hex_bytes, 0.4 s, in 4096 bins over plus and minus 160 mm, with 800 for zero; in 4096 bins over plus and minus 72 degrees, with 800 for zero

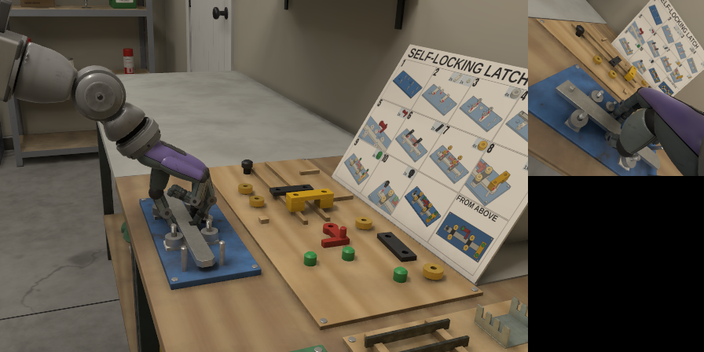R -114 353 747, 2 100 -6, 93 0 36, 19, tips 15 31 122, 24 65 123, 6 65 123, -8 28 64, -17 31 56. Base. Camera 376, 1 35 94, 100 -3 0

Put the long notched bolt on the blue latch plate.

80F803831800800800F3D7EE74987381286B823806860835800800800800800800800800800
